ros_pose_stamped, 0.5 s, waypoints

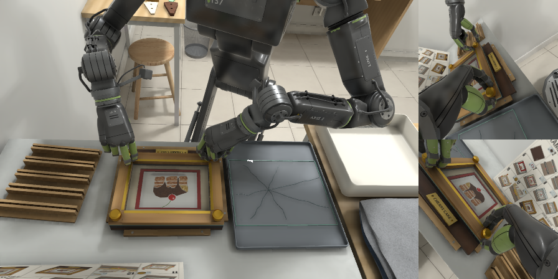R 463 -121 859, -1 -1 -100, 68 73 -1, 27, tips 13 26 124, 24 68 125, 6 67 125, -10 40 61, -21 40 55. L 364 89 860, -1 0 -100, -45 89 0, 26, tips 15 -28 124, 25 -70 125, 7 -69 125, -9 -40 60, -22 -39 55. Base. Camera 828 209 1452, -64 -20 -75, -39 92 9
right_pose: {position: {x: 0.4632, y: -0.1215, z: 0.8589}, orientation: {x: -0.368, y: -0.930, z: 0.007, w: 0.001}}
right_gripper: {position: 0.0266}
right_thumb: {thumb_x: 0.0134, thumb_y: 0.0260, thumb_z: 0.1239}
right_index: {index_x: 0.0239, index_y: 0.0676, index_z: 0.1250}
right_middle: {middle_x: 0.0064, middle_y: 0.0675, middle_z: 0.1248}
right_ring: {ring_x: -0.0096, ring_y: 0.0396, ring_z: 0.0610}
right_little: {little_x: -0.0211, little_y: 0.0398, little_z: 0.0547}
left_pose: {position: {x: 0.3644, y: 0.0894, z: 0.8599}, orientation: {x: 0.232, y: -0.973, z: 0.001, w: 0.003}}
left_gripper: {position: 0.0263}
left_thumb: {thumb_x: 0.0155, thumb_y: -0.0284, thumb_z: 0.1235}
left_index: {index_x: 0.0245, index_y: -0.0700, index_z: 0.1254}
left_middle: {middle_x: 0.0066, middle_y: -0.0694, middle_z: 0.1252}
left_ring: {ring_x: -0.0094, ring_y: -0.0397, ring_z: 0.0603}
left_little: {little_x: -0.0215, little_y: -0.0393, little_z: 0.0549}
base: {forward: 0.0000, left: 0.0000, turn_left: 0.000}

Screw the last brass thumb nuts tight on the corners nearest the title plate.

right_pose: {position: {x: 0.4647, y: -0.1222, z: 0.8591}, orientation: {x: 0.108, y: -0.994, z: 0.002, w: 0.003}}
right_gripper: {position: 0.0193}
right_thumb: {thumb_x: 0.0148, thumb_y: 0.0266, thumb_z: 0.1240}
right_index: {index_x: 0.0240, index_y: 0.0620, index_z: 0.1251}
right_middle: {middle_x: 0.0064, middle_y: 0.0616, middle_z: 0.1248}
right_ring: {ring_x: -0.0095, ring_y: 0.0406, ring_z: 0.0660}
right_little: {little_x: -0.0211, little_y: 0.0388, little_z: 0.0597}
left_pose: {position: {x: 0.3654, y: 0.0875, z: 0.8579}, orientation: {x: 0.661, y: -0.750, z: 0.001, w: 0.005}}
left_gripper: {position: 0.0146}
left_thumb: {thumb_x: 0.0153, thumb_y: -0.0330, thumb_z: 0.1243}
left_index: {index_x: 0.0238, index_y: -0.0611, index_z: 0.1255}
left_middle: {middle_x: 0.0066, middle_y: -0.0612, middle_z: 0.1251}
left_ring: {ring_x: -0.0104, ring_y: -0.0407, ring_z: 0.0662}
left_little: {little_x: -0.0215, little_y: -0.0393, little_z: 0.0599}
base: {forward: -0.0004, left: -0.0006, turn_left: -0.001}
